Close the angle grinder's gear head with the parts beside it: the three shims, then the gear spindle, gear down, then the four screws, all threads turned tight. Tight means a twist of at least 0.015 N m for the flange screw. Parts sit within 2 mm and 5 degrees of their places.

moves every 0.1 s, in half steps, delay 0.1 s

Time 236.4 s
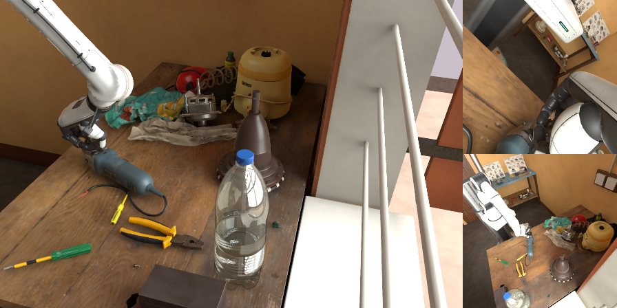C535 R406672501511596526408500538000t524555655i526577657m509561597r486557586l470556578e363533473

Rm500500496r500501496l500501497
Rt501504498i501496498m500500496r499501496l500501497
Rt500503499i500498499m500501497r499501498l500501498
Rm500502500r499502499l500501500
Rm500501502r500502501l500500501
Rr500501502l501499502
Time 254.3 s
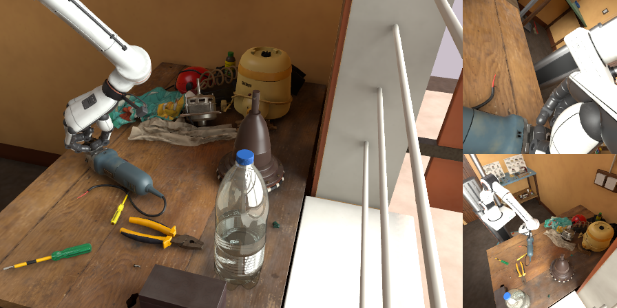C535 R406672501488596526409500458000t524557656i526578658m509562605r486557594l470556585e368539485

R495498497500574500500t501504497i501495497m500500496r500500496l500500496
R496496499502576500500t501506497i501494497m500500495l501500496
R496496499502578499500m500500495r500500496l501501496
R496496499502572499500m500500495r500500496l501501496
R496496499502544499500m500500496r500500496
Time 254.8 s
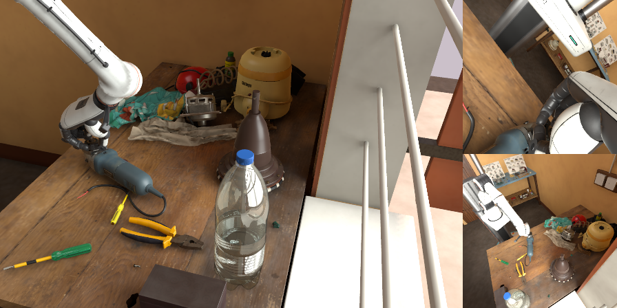C535 R406672501508596527404500527000t525556654i526577657m509562599r486557589l470556580e364534474

Rm500500496r500501496l500501497
R498496500502502500500m500500496r499501496l500501497
Rt501505498i501496498m500500496r499501496l500501497
Rt500503499i500497499
R499496498500498498500t500501500i500499500m500500501r500500501l500500501
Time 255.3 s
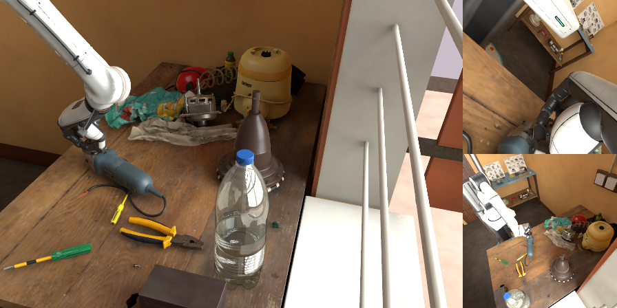C535 R406672501511596527408499540000t525556655i526577657m509562592r486558582l470558574e363533473

R499496498500490498500t500499500i500501500m500500503r501500503
R500498498500464500500i500501499
R500498498500438500500t500498499i500502499r500500501
R502500500500426500500
R502500500498424500500t500499500i500502500m500500503r500499502l500499502
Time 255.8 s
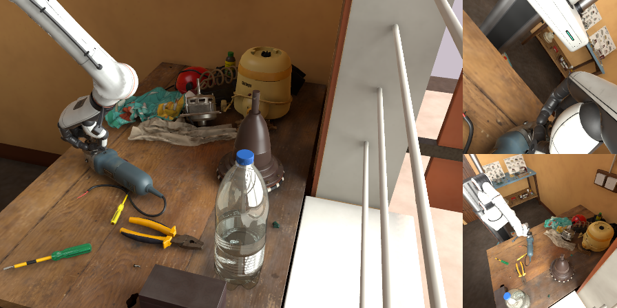C535 R406671501503595530400500507000t524554654i526579657m509562595r487558585l469558576e366537478

R502502500498422501500m500501505r500500503l501498505
R502502500498426501500m499502505r500500503l501498505
R500500500498454500500m499500503r499500503l501499505
R500500500498484500500m500500503r499500503
R499500498m500500503r500500503l500500503
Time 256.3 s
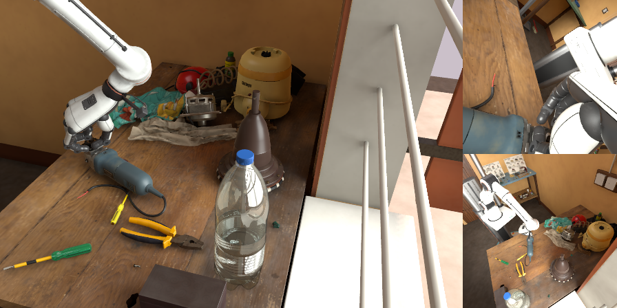C535 R406671501486595527412501452000t524554655i526581657m509563601r486557589l470556582e368540487

Rm500500503r500500503
Rt500503500i500497500m500499503r500500503
R498498500498502500500t500505500i500495500
R496498499498508500500i500495500
R496498499500534500500t500500499i500499499
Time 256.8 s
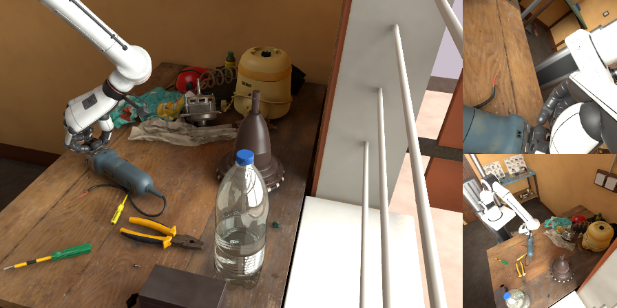C535 R406672501486596525412500453000t524556655i526578658m509562605r486557594l470556585e368540487

R494500499500562500500t501502498i501497497m500500499r500500498l501500499
R495498497500574498500t501504497i501495497m500500495r500500496l501500496
R497496497502578499500t501505497r500500496
R496496499502580499500m500500495r500500496l501501496
R496496499502574499500t501506497m500500496r500500496l501501496
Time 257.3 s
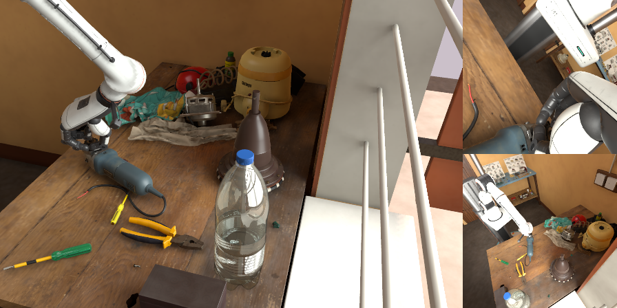C535 R406672501503596528401500513000t525556654i526577657m509562600r486557590l470556581e365535476

R497496497502546499500m500500496r500501496
Rm500500496r500501496l500501497
Rm500500496r500501496l500501497
Rt500505498m500500496r499501496l500501497
Rt500503499i500498499m500501496l500501497
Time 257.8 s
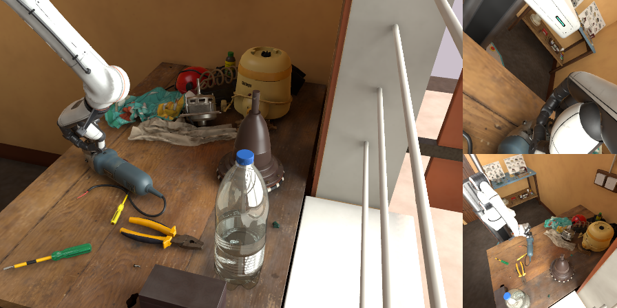C535 R406672501512596526408500539000t525556655i526577657m509562593r486558583l470558575e362533473

Rm500501499r499502499l500501499
Rm500501502r500502501l500500501
R498494500r500501502l501499502
Rm500500502l501499502
Rt500503498
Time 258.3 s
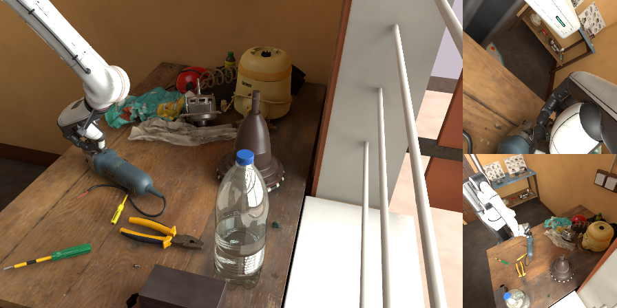C535 R406672501512596527408500539000t525556655i526578657m510563593r486560583l469558575e362533473

hold
Rt500504497i501497498m500500499r500500499l500500499
Rt500502498i500498499
R499496498500498500500t500500501i500500501m500500501r500500501l500500501
R499496498500478500500t500499500i500501500m500500501r500500501l500500501
R500498498500448500500t500498500i500502500
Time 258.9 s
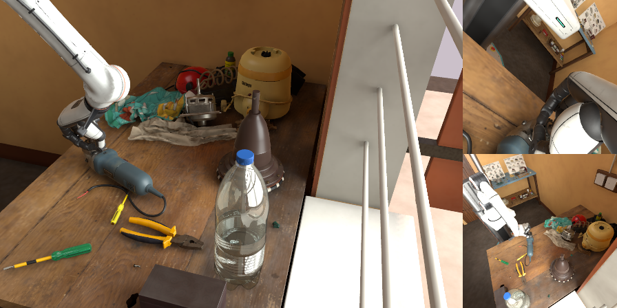C535 R406671501510596528405500533000t525556656i526578657m510563594r486559584l469558576e363533474

R502500499500430502500t500497499i500503499m500500503r500499502l501500502
R502502499500424502500m499499507r500499503l500500502
R502502500498422500500i500501500m499499507l500499502
R502500500498420500500m500500507r500500503l500499502
R501500502498438500500m500500503r500500503l500500502
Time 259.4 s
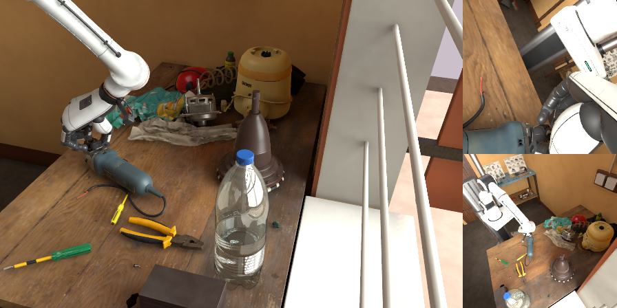C535 R406671501489595528407501463000t524553655i526581657m509561602r486558587l469557579e367539484

R500500500498470501500m500500503r500500503l501500502
R498500500m500500502r500500503l501500502
Rr500500503l501500502
Rl500500502
Rr500499502l500499502
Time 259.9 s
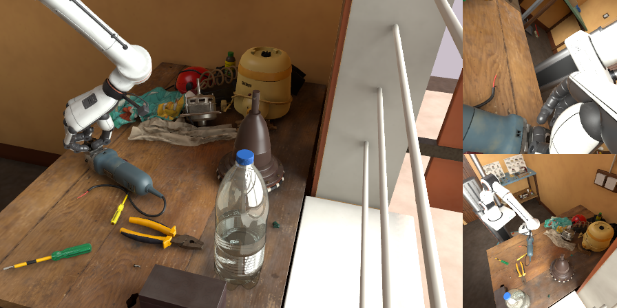C535 R406671501485596525413499451000t524553655i526581657m509561605r486558593l469557583e368540487

hold
R498502500t500501500r500499501l501499501
Rl501499501
hold
R499498498500500498500
hold
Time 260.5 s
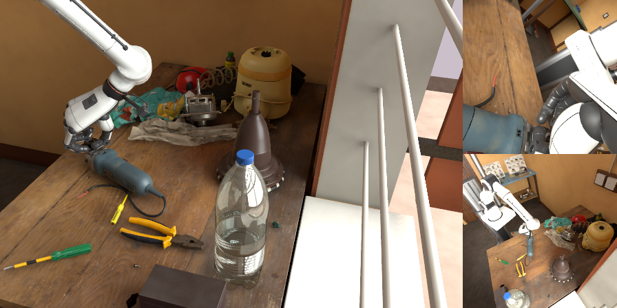C535 R406672501486596525413500451000t525554655i526581657m509561605r486557594l470555584e368540487

Rt500502500i500497500
R498498500500502500500t500505500i500495500
R498498500500510500500i501494500
R497498497500536500500t500504500i500499499
R497498497500562500500t500501499i500497498r500500499
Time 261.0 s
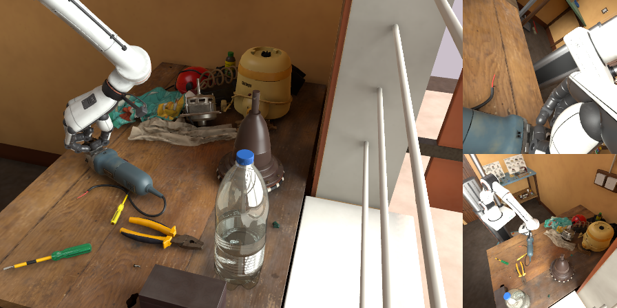C535 R406672501489596527407500462000t524556656i526577658m509561605r486557594l470555584e368539485

R497498497500576500500t501503497i501496497m500500497r500501496l500501497
R494498499502578499500t501504496i501493496m500499495r500500496l501501496
R494498499502578499500t501505497i501494497r500500496l501501496
R496496499502574499500t501506497m500500495r500500496l501501496
R496496499502546500500m500500495r500500496
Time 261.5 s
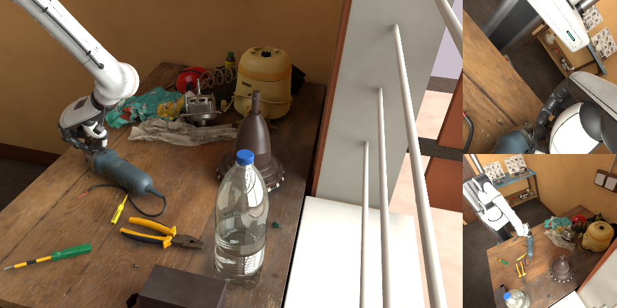C535 R406672501509596527406500533000t525556654i526577657m509561599r486557588l470556579e363534474

R499496498502516500500m500500496r500501496l500501497
Rm500500496r499501496l500501497
Rm500500496r499501496l500501497
Rm500500496r500501496l500501497
Rm500501497r500501497l500501497
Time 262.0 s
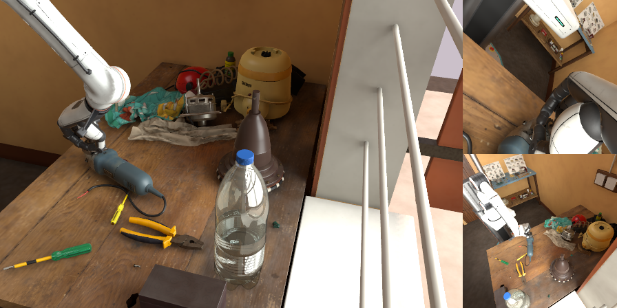C535 R406672501511596527408499540000t525556655i526577657m510561592r486558582l469558574e363533473

R499494498
Rm500502498r499502499
hold
hold
R499494498500498498500t500503498i500497498
R499494498500490498500t500499500i500499500m500499501r500499500
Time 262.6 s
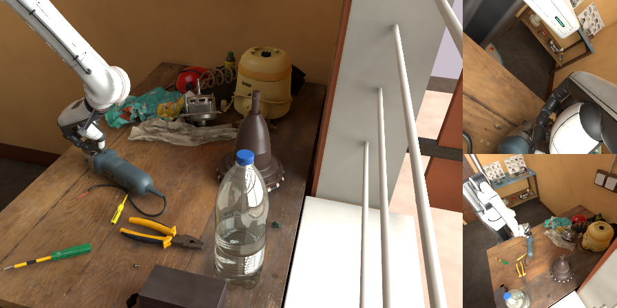C535 R406672501511596527408500539000t525556655i526577657m510563589r485560580l469559572e363533473

R500496498500464500500i500501500
R502498499500438500500t500498500i500502500
R502500499500424502500t500497500i500502499
R502500499498420501500t500498500
R502502500498418500500i500502500m500500501r500500501l500500501
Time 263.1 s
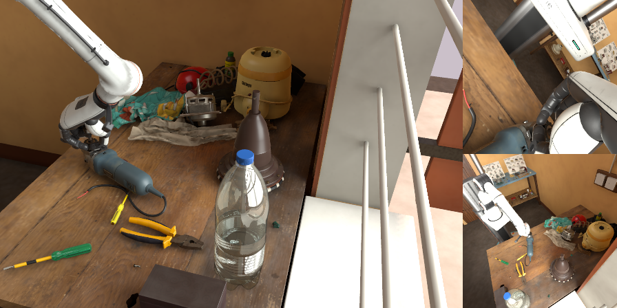C535 R406671501498595530400500492000t525553655i526579657m510562590r486559580l469559572e367538481

R500502502498426500500i500501500m500499505r500499503l500499502
R500500502498454501500m500499506
Rm500500508r500499503l502496504
Rm500500503r500501506l502496505
Rm499500503r500501506l501499507
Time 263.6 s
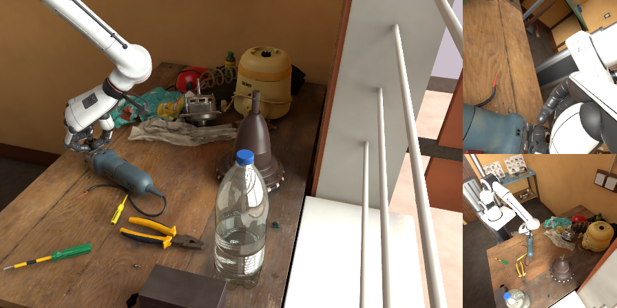C535 R406671501485596526413500451000t525553655i526581657m510562598r486558584l469556576e368540487

Rm499500503r500500505
Rl500501504
R496502499i500499500m500500503r500500503
Rm500500503r500500503l501500502
Rm500500503
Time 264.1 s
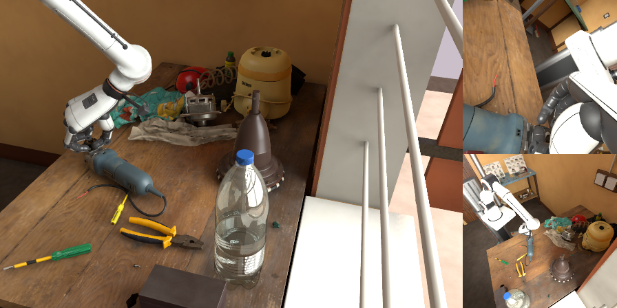C535 R406672501485596525413500451000t525553655i526581657m509561602r486558591l469556583e368540487

Rm500501503r500499502
hold
hold
Rt500505500i501494500
R499498498500508500500
R497500497500536500500t500505500i500499500
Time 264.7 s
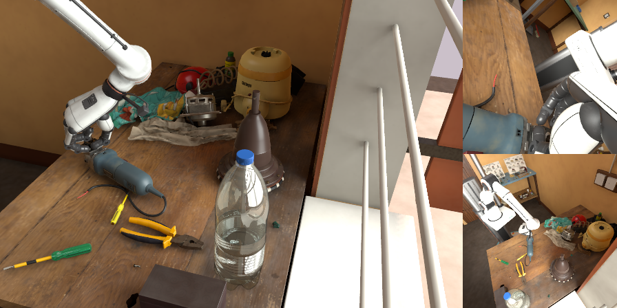C535 R406672501486596526412500453000t525556655i527577658m509562605r486557594l470556584e368540487

R496500499500564498500t500500499i500498498
R496498499500576498500t500502498i500495497m500500498r500500498l500500499
R494498499500578500500m500500495r500500496l500500497
R494498499502580500500t501504498i501495498r500500496l501500496
R496496501502574499500t501505498i501495498m500500495r500500496l501501496
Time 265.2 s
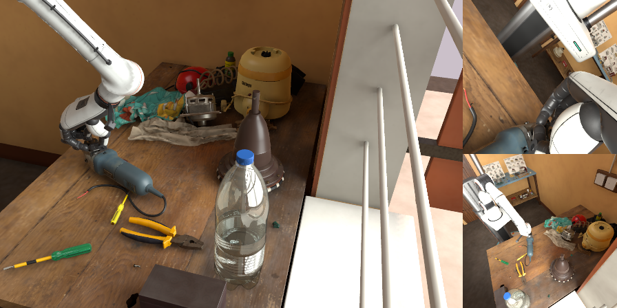C535 R406672501505596527402500520000t525556655i526577657m509562601r486557590l470556581e365535476

R496496499502546499500t501506497i501494497m500500496r500500496l501501496
Rm500500496r500500496l501501497
Rm500500496r500501496l500501497
Rm500500496r500501496l500501497
R498498500500500500500m500500496r499501496l500501497
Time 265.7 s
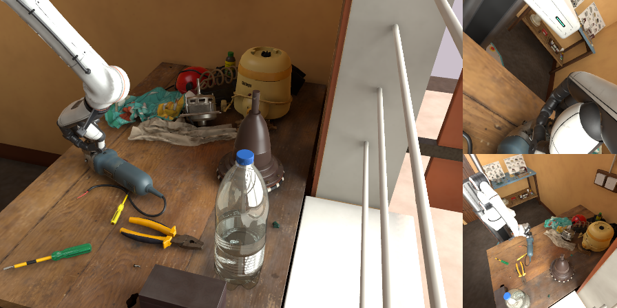C535 R406672501511596527408500539000t525556655i526576657m509562594r486558584l470558576e363533473

Rm500500496r499501497l500501497
Rt500503499i500497499m500500499r500500499l500500499
R500498500500496500500t500500501i500499500m500500502r501500502l500499502
R500498498500478500500t500499500i500501500
R500498498500450500500t500498500i500502500m500500502
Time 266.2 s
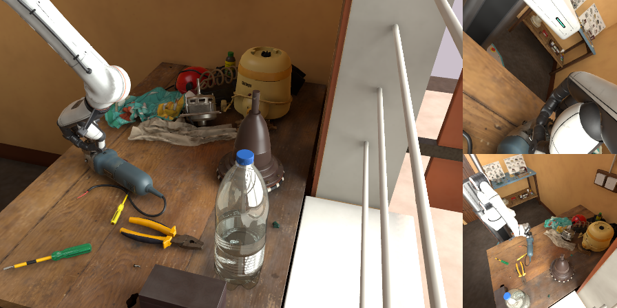C535 R406672501509596527405500533000t525555655i526577658m509562593r487558583l469557575e363534474

R502500499500430500500t500497499i500502499
R502500500500420500500t500499500i500503500m500500503r499499502l501500502
R502500500500418500500i500502500m500500507r499499503l501498504
R502500500498420500500m500500507l501497504
R502502500498438501500m499500507r500500503l501498504
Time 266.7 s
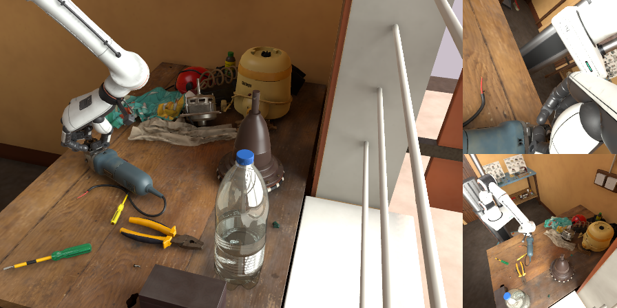C535 R406671501490595528407501463000t525553655i526581657m509562600r486557587l470555579e367539484

R500500500498470501500m499500503r500500503
Rm500500503r500500503l500500502
R498500500498498500500m500500502r500500503l500500502
R498500500m500500502r500500503
Rr500500503l500501502
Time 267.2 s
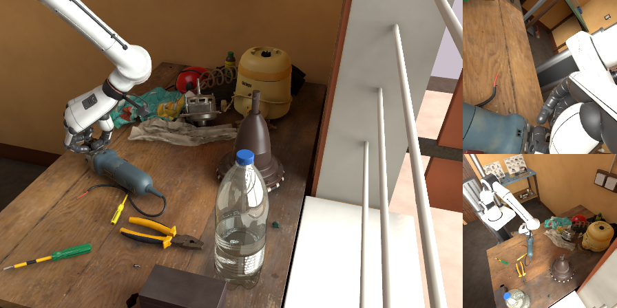C535 R406672501485596525413500450000t525553655i526581657m509562605r486557592l470554583e368540487

R499498498500502500500t499505499i500494499
R498498500500504500500
R496498499500522500500t500505500i500494500
R496498499500550498500t501500499i501498498
R495500497500570498500t501502498i501496497m500500498r500500498l501501498
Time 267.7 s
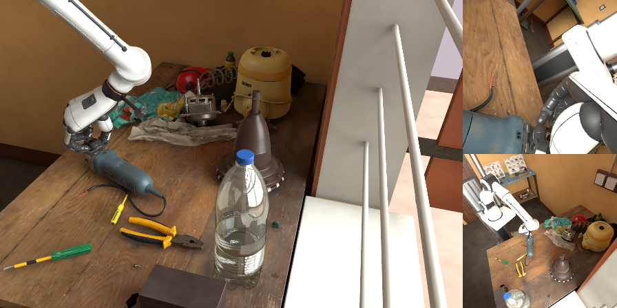C535 R406672501491596527405500468000t524556655i526577658m509561605r486557593l470555584e368539484

R496500499500578500500t501505497i501494496m500500495r500500496l501501496
R496496499502582500500i501495497r500500496
R494496499502578499500m500500495r500500496l501501496
R496496499502560499500m500500496r500500496l501501497
R496496499502530499500m500500496r500501496l500501497
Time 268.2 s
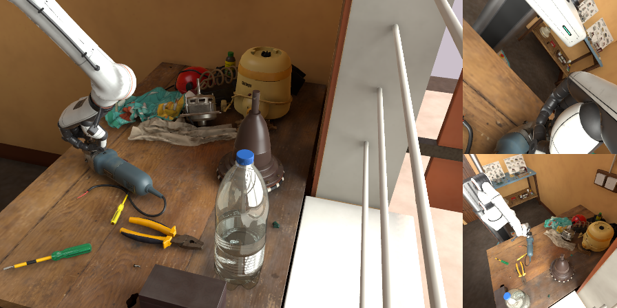C535 R406672501510596526407500537000t524556655i527577657m509562598r486557587l470557579e363533474

Rt501505497m500500496r500501496l500500497
Rm500500496r499501496l500501497
Rm500500496r499501496l500501497
R498496500500498500500t500503499i500498499m500500499r500500499l500500499
R498496500500496500500t500501500i500501500m500500503r501500502l500499502
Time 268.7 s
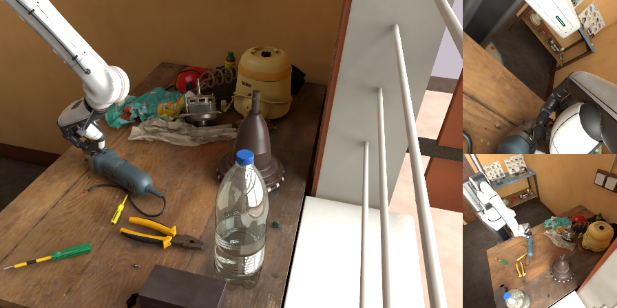C535 R406672501511596527408500539000t524556655i527577657m509562592r486558582l469558574e363533473

R499496498500478500500t500499500m500500503
R500498498500450500500t500498500i500502500r500500502
R502500499500430500500
R502502499500420500500i500502500m500500503r499499503l501499503
R502500500498418501500i499501500r499499506l501498504
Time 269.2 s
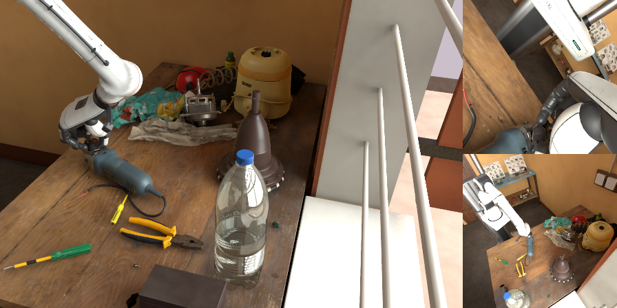C535 R406671501498595530400501492000t524554655i527580657m509562596r486558586l469557577e367537480

R502500500498420501500m500500503r500500506l501498504
R502500500498440500500m500500503r500501505l501499503
R502500500498472500500m500500503r500500503l500500503
Rm500500503r500500502
R498500500m500500503l500500502
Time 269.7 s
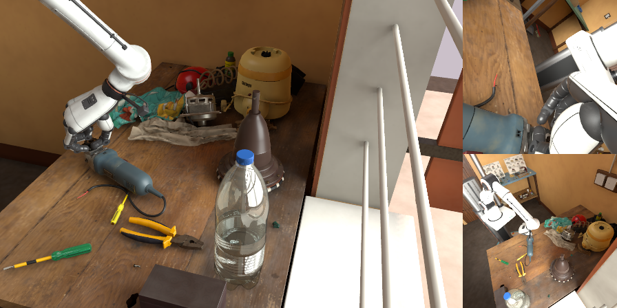C535 R406671501485596526413500450000t524554655i526580657m509561601r486557593l470555583e368540487

Rm499500503
Rt500505500i501495500m499501504
R498498500500502500500
R496498499500520500500t500505500i501494500
R497500497500552500500t500501498i500498498
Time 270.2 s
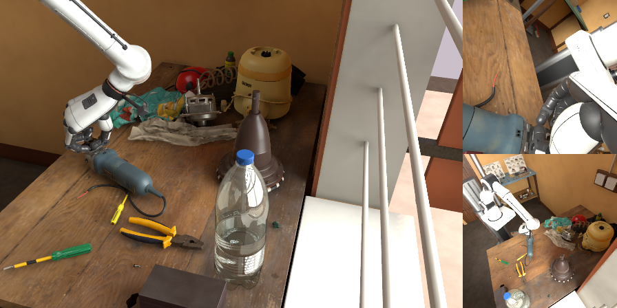C535 R406671501487596526410500456000t524557656i526578658m509562605r486557593l470555584e368540486

R495500497500572500500t500503497i500496497m500500497r500500497l500501498
R494498499500578498500t501505496i501495496m500500495r500500496l501501496
R496496499500580498500r500500496
R494496499502580499500m500500495r500500496l501501496
R496496499502560499500m500500496r500500496l501501497
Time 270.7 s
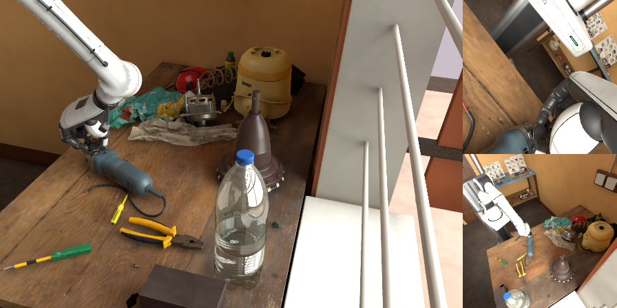C535 R406672501508596527404500527000t524556654i527577657m509562600r486557588l470556580e364534475

R497496497502530500500m500500496r499501496l501501497
Rm500500496r499501496l500501497
R498496500502500499500m500500496r500501496l500500497
Rm500500496r500501496l500501497
Rm500501496l500501497
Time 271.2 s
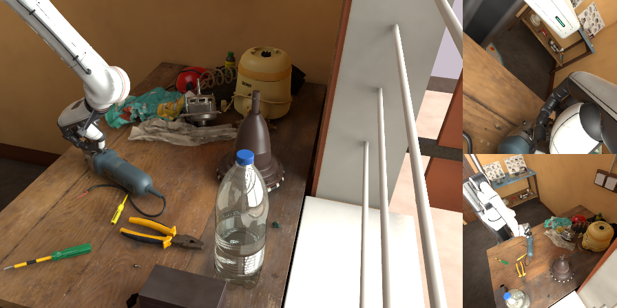C535 R406672501511596527408500539000t524556655i527577657m509562593r486558582l470558575e363533473

Rt500503499i500498499m500500499r500500499l500500499
R498496500500498500500t500500499i500499500m500500503r500499502l500499502
R499496498500478500500t500499500i500501500m500500503
R500498498500448500500t500498500i500502500m500500502
R502500499500428500500
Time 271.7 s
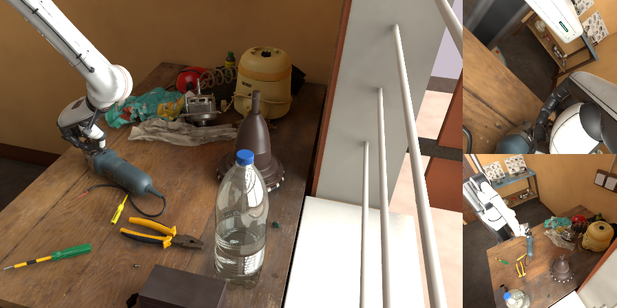C535 R406671501506595529402500521000t524555655i527578657m509562594r486558583l469557575e364535475

R502502499500422500500i499502500m500499504r500499503l501499503
R502500500498418500500m500498505l501499506
R502500500498420500500m500498506r499501506l501499505
R502500500498438501500m500499505r500500506l500499505
R500500500496470501500r500501505
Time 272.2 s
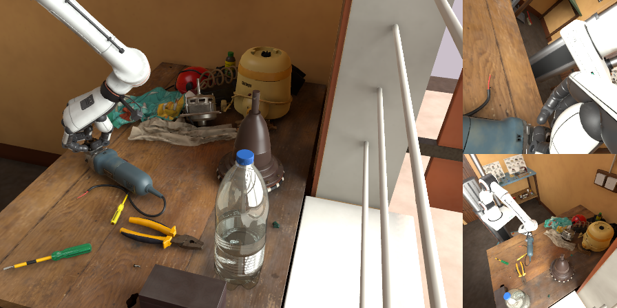C535 R406671501486595527412500453000t524554655i526581657m509560600r486557590l470556582e367539486

Rm500501503r500500503l500500502
Rr500500502l501500501
R498500500500500500500m500501502
Rt500505500i501495500m500502503r500500501
R498498500500504500500
R497498497500522500500t500505500i500494500
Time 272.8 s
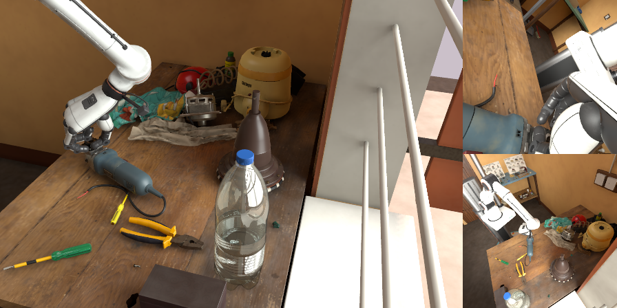C535 R406672501485596525413500450000t524556655i526578657m509561605r486557593l470555584e368540487

R497500497500550498500t500501498i500498498
R494500499500570498500t501503497i501496497m500500497r500500498l500500498
R494498499500578500500t501505496i501495496m500499495r500500496l501500496
R496496499502580500500t501506497r500500496
R496496499502582499500m500500495r500500496l501501496
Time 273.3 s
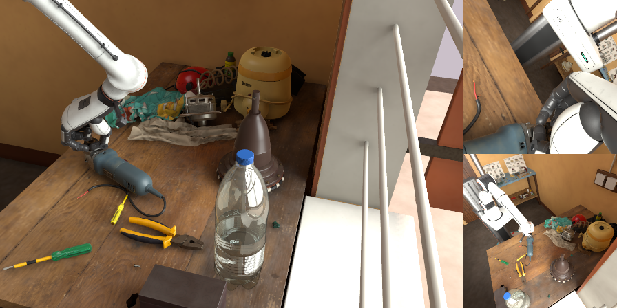C535 R406672501501596528400500504000t524556654i526577657m509561602r486557590l470555581e366536477

R496496499502562499500m500500495r500500496l501501496
R497496497502528499500m500500496r500501496
Rm500500496r499501496l500501497
R498496500m500500496r499501496l500501497
Rm500500496r499501496l500501497
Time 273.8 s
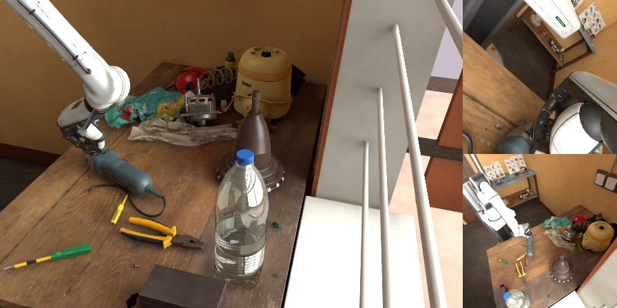C535 R406672501511596526408500539000t524556654i526577657m510562595r486558584l470557576e363533473

Rm500501496r500501497l500501497
hold
R498494500500502500500m500502498r500502498l500501499
hold
hold
